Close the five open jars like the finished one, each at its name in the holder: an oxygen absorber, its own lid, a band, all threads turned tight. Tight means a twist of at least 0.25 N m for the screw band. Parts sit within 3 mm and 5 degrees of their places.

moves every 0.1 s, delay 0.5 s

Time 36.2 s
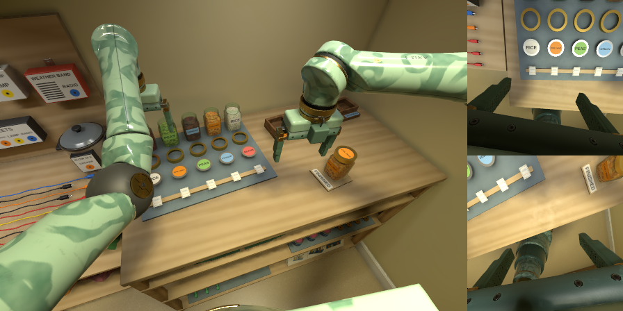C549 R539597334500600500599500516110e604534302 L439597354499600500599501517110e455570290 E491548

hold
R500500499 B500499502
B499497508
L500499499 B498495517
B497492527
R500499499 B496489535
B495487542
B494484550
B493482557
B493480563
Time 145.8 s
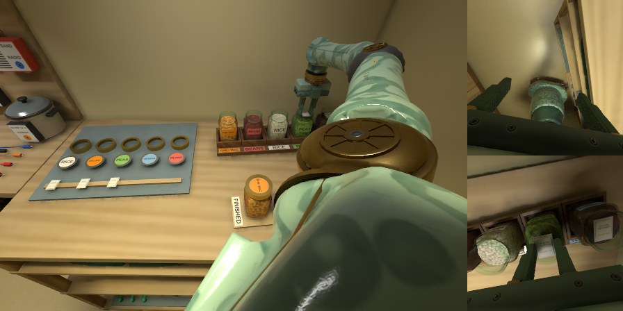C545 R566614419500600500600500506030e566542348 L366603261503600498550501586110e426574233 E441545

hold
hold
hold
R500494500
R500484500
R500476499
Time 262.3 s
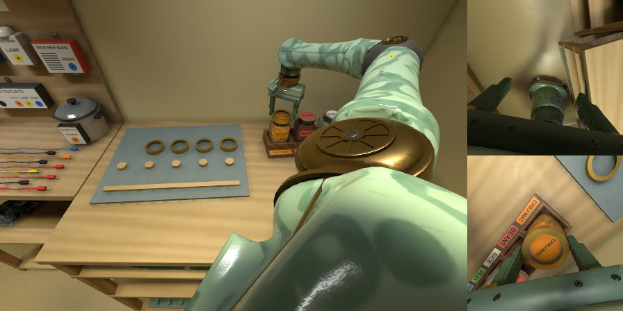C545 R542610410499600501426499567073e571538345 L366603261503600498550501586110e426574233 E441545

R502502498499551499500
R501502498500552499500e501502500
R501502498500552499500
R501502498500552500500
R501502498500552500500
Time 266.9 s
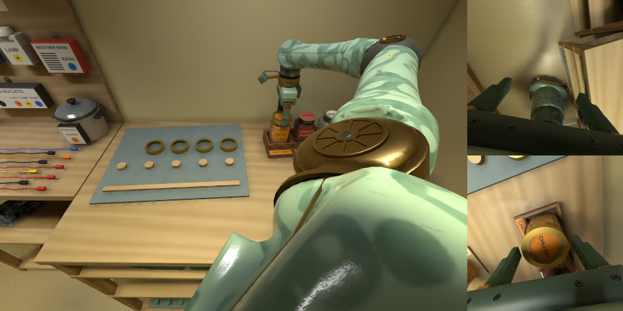C545 R542611411500600500483500598085e570538346 L366603261503600498550501586110e425574232 E441545

R500500500500446500500
R500499500499446501500e501504500
R500499500499450501500
R500500500500469501500
R501500499500488500500
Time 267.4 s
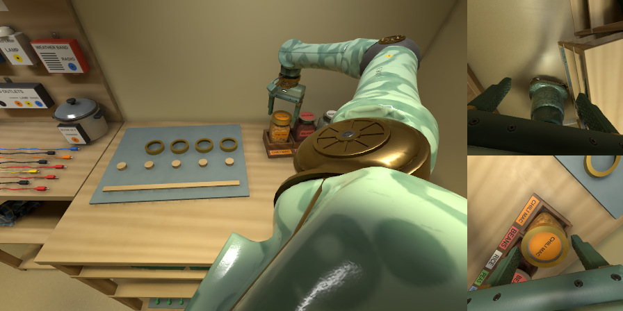C545 R543611410500600500408500539085e570538346 L366603261503600498550501586110e425574232 E441545

hold
hold
R500499500500501500480
hold
hold
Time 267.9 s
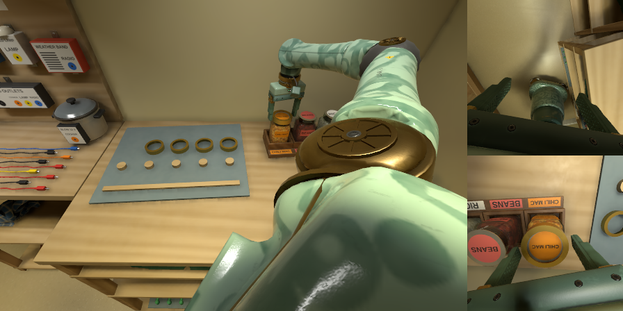C545 R543611410500600500404500472085e570539345 L366603261503600498550501586110e426574233 E441545

hold
R500500499500503500500
R500500499501520500504
R501500499501539500500
R500500500500549499500
R500500500500550499500
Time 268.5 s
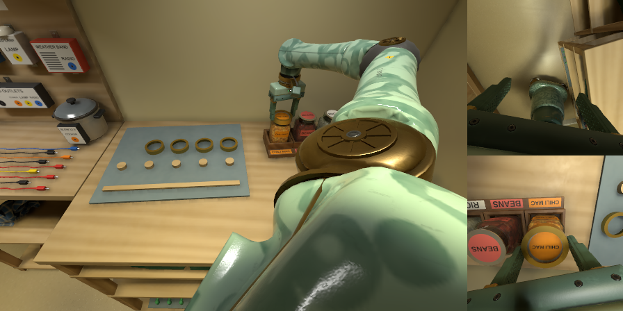C545 R543611410500600500404500472073e570539345 L366603261503600498550501586110e426574233 E441545

R500500500501550499500
R501500500501550499500
R501500500501550499500
R501500500500550499500
R500500500500551499500
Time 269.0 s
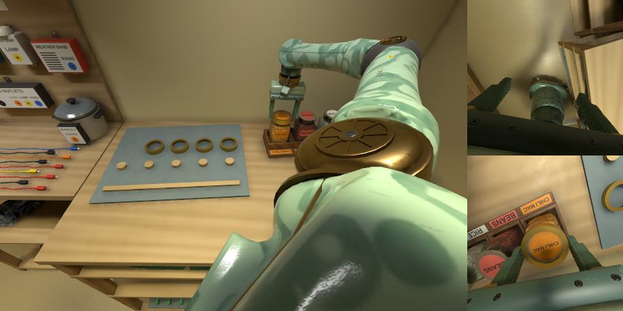C545 R543611410500600500404500529073e570538346 L366603261503600498550501586110e426574233 E441545

R500500499500551499500
R500500499501550499500e500503500 Le500499500
R500500500500550499500
R500500500500549499500
R501500499501551499500
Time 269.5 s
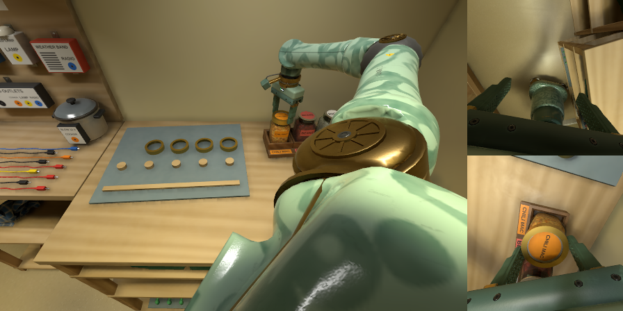C545 R543611411499600500466500594073e570537346 L366603261503600498550501586110e426574233 E441545

R501500500501551499500
R501500500500550499500
R501500500501546499500
R501500500501542499500
R501500500501536498500
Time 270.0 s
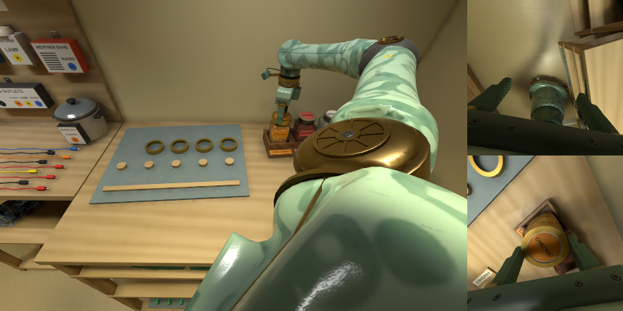C545 R542611410500600500555500584073e570538346 L366603261503600498550501586110e426574233 E441545

R501500500500530499490
R501500500500518500500
hold
hold
R501500500500502499504
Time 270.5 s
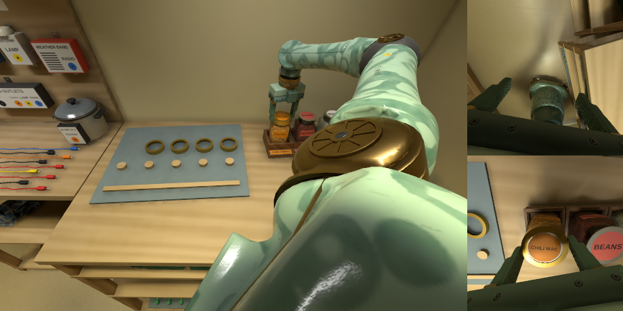C545 R543611410500600500599500516074e570537346 L366603261503600498550501586110e426574233 E441545

hold
hold
R501500500501520499500
R501500500501539499500
R502500500501547499500
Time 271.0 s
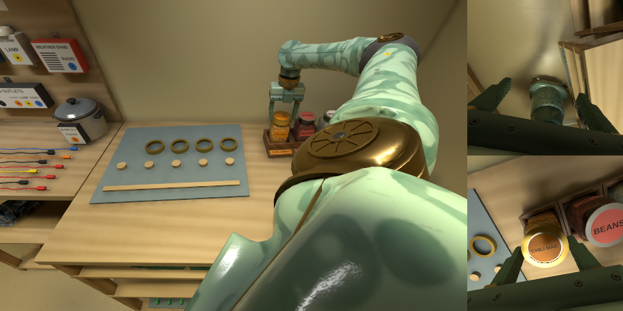C545 R542612410500600500600500495073e569537346 L366603261503600498550501586110e426574233 E441545

R502500500500548499500
R502501500500541499500
R501500499500532499500
R501500499500519499500
R501500499
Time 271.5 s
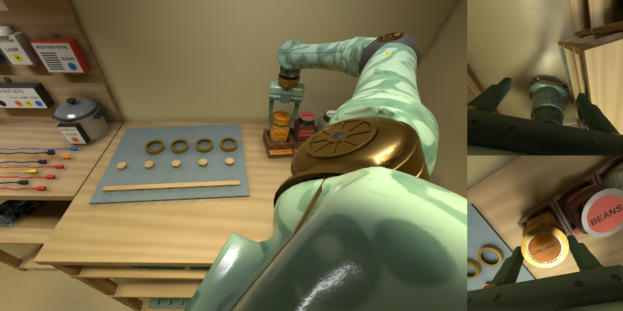C545 R542612410500600500592500461074e569537346 L366603261503600498550501586110e426574233 E441545

hold
hold
R501500499500520500500e501503501
R501500499500539499500
R502500500500548499500
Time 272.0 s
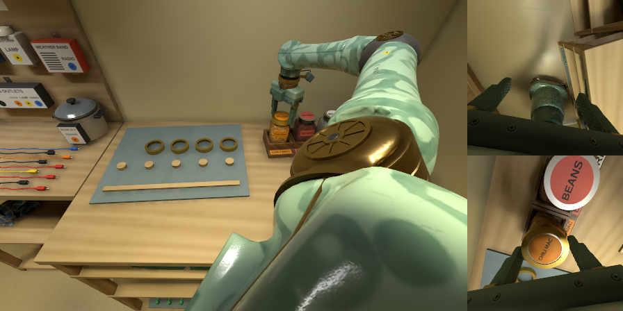C545 R543612411500600500558500419073e569537346 L366603261503600498550501586110e426574233 E441545

R500501499500547499500
R500500499500541499500
R500500499500532500500
R500500499500518500500
hold
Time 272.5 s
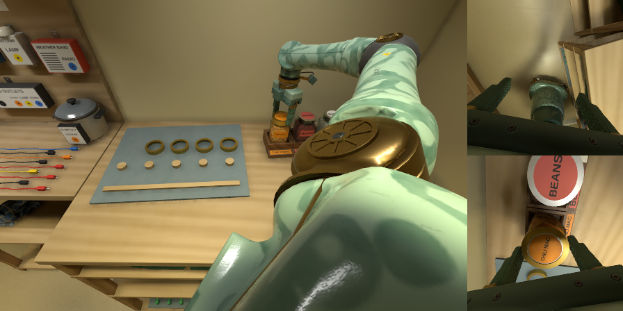C545 R543612411500600500526500403074e569537346 L366603261503600498550501586110e426574233 E441545

hold
R500500499499494500500
R500500499499487500500
R500500499499489500500
R500500499500495501513
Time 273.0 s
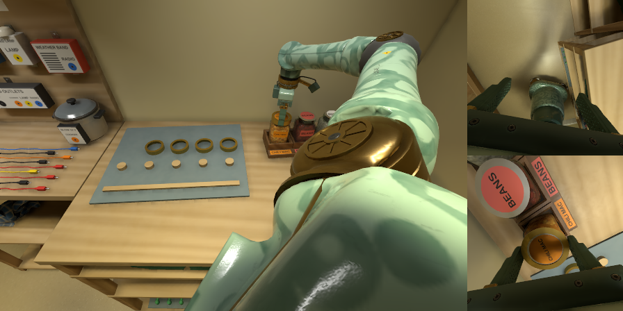C545 R543612411500600500474500404074e569537346 L366603261503600498550501586110e426574233 E441545

hold
hold
R500499500499500500500
R500497500
R500490500
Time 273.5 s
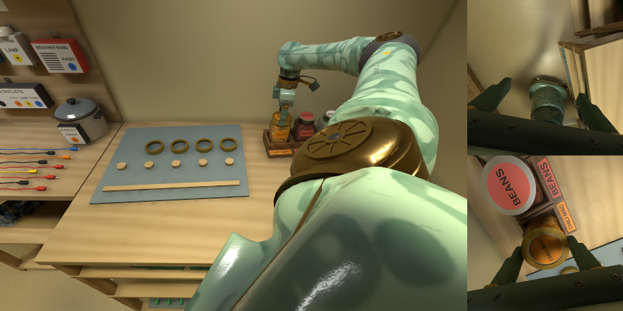C545 R543612410500600500486500401073e569537346 L366603261503600498550501586110e426574233 E441545

R500483499500498500500
R497485499500491500503
R494491499500485500500
R491496499500481500500
R491498499500481500500
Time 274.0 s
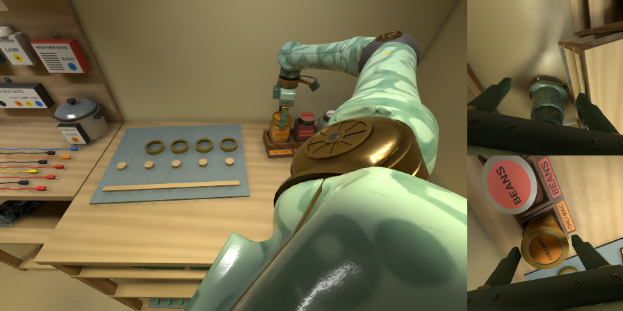C545 R543612410500600500486499401086e569536346 L366603261503600498550501586110e426574232 E441545

R491498499500481500500
R491498498500481500500
R491499498500481500500
R491500499500481500500
R491500499499481500500
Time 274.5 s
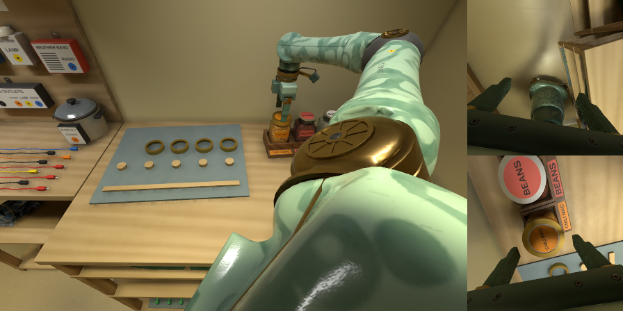C545 R540606410500600500509500400089e569536346 L366603261503600498550501586110e426574233 E441545

R491499499499481500500
R491499499500481500500
R491500498500481501500
R491500498500481501500
R491499499500481500500
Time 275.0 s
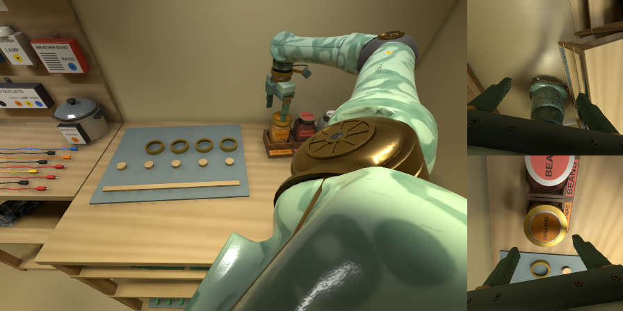C545 R535606410500600500543500410089e568537347 L366603261503600498550501586110e426574233 E441545

R491499499500481500500
R491499499500481500500
R491500499500481500500
R491500499500481500500
R490500499499481500500
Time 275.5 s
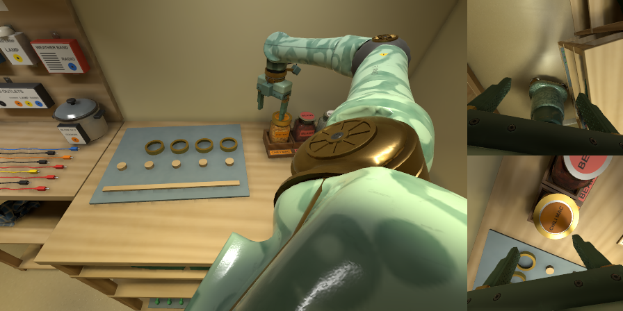C545 R530606409500600500572500431089e566539348 L366603261503600498550501586110e426574233 E441545

R491499498499481500500
R491499498500481500500
R491500499500481500500
R491500499500481500500
R491500499500481500500
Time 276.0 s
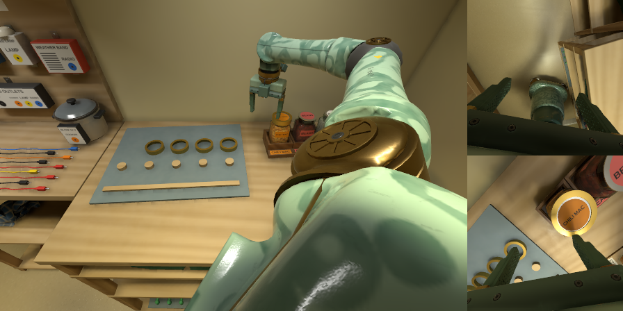C545 R525606409501600500592499461089e564540349 L366603261503600498550501586110e426574233 E441545

R491501499500481501500
R491501498500482501500
R492501498500482500500
R492501499500481500500
R491502499499481500500
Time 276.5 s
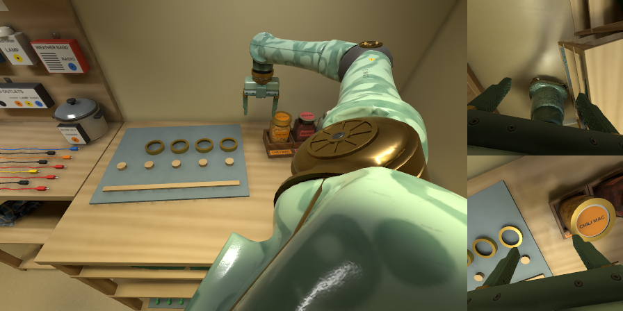C545 R520606408501600500600499496089e562542350 L366603261503600498550501586110e426574233 E441545

R491502499499481500500
R491503499500481500500
R492503499500481500500
R491504498500483500500
R488506498500487500500
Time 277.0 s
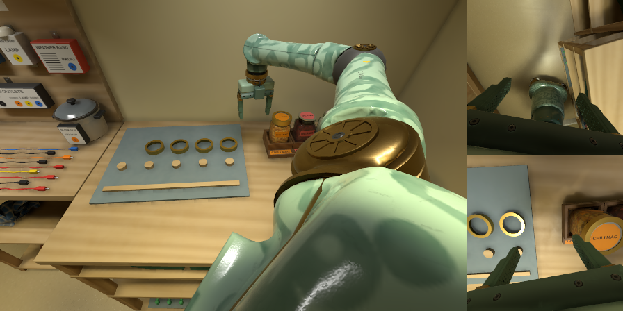C545 R515607408500600500595500531089e559544351 L366603261503600498550501586110e426574233 E441545

R478513498500493500500e485506505
R468521497
R460527496
R457533495
R456533495
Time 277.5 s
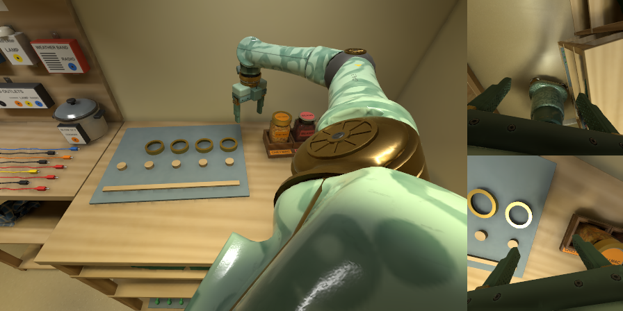C545 R510609407501600500580499561089e556546352 L366603261503600498550501586110e426574233 E441545

R457532495
R465526496
R475518497
R487509498
R496502499501500501500
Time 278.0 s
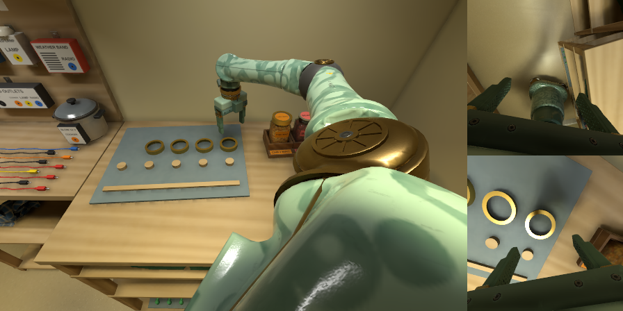C545 R491623405501600499577500564089e539555355 L366603261503600498550501586110e426574233 E441545

hold
hold
hold
B502501500
B504503500
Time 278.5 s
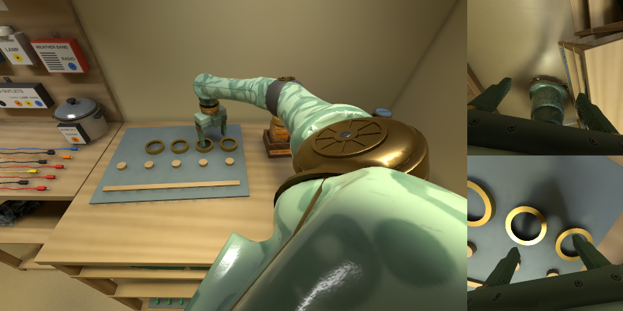C545 R477633403501600500577500564089e528561355 L366603261503600498550501586110e426574233 E441545

B507504500
B510506500
R500500500 B513508500
B516510500
B518511500
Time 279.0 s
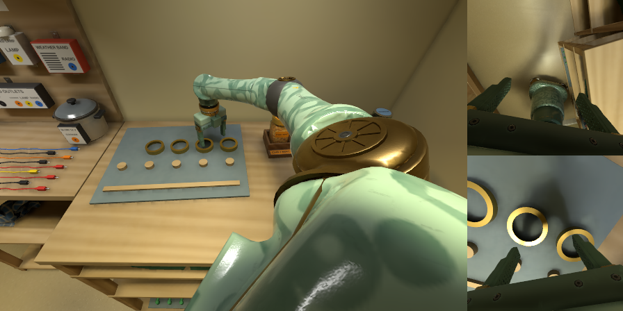C545 R477633403500600500577500564089e528561355 L366603261502600498550501586110e425574233 E441545

B520513500
B522514499
B524514499
B525515500
B526516500
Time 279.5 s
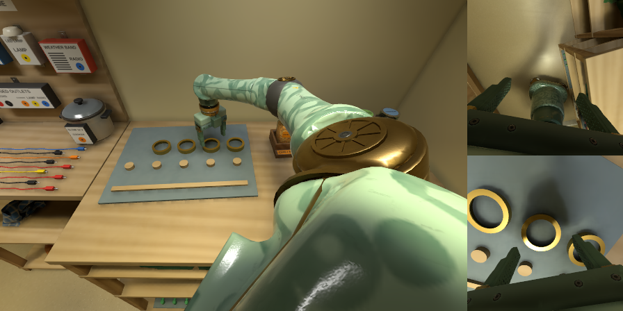C545 R477633404500600500577500564089e528561355 L366603261503600498550501586110e426574233 E441545

B527517500
B527517500
B527517500
B526516500
B526516500
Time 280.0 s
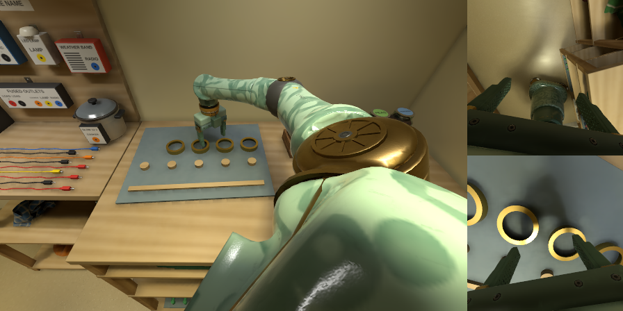C545 R477633403500600500577500564089e528561355 L366603261503600498550501586110e426574232 E441545

B525515499
B523514499
B522514500
B520513500
B518511500
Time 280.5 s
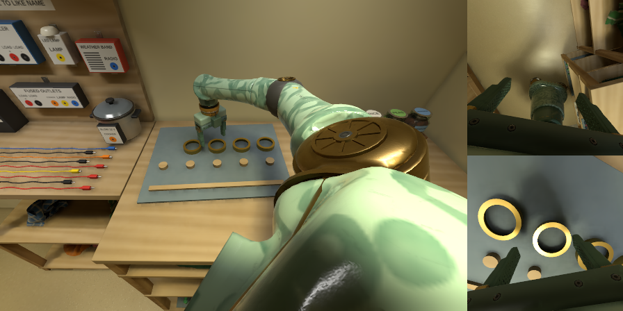C545 R477633403500600500577500564089e528561355 L366603261503600498550501586110e426574233 E441545

B515509500
B512508500
B510506500
B507504500
B504502500
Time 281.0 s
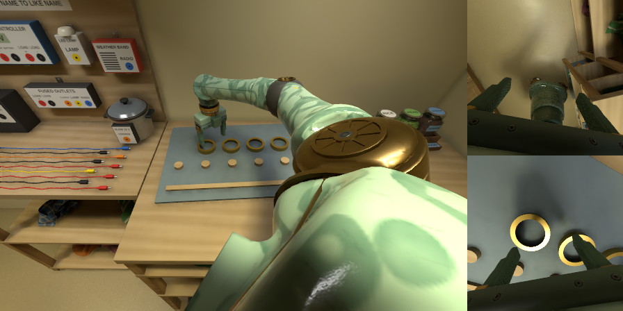C545 R477633404500600500577500564089e528561355 L366603261503600498550501586110e426574233 E441545

hold
hold
hold
hold
R500507499
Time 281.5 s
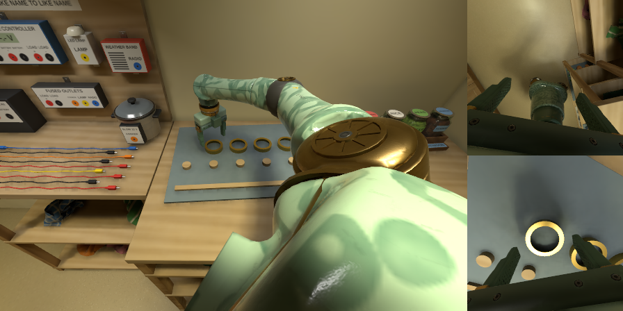C545 R477633403500600500577500564089e528561355 L366603261503600498550501586110e426574233 E441545

R501514498
R501515498
R501512499
R500511499
R500510499
